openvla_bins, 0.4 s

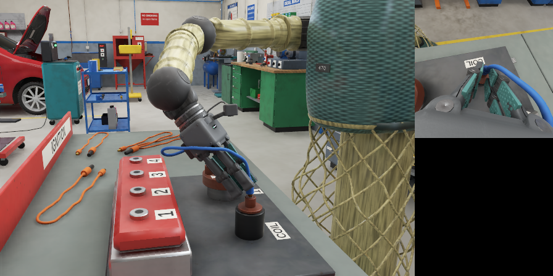R 65 87 715, 61 79 0, -33 25 -91, 14. Base. Camera 384, 0 -97 -25

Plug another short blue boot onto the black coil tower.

128 128 128 129 126 128 0 128 128 128
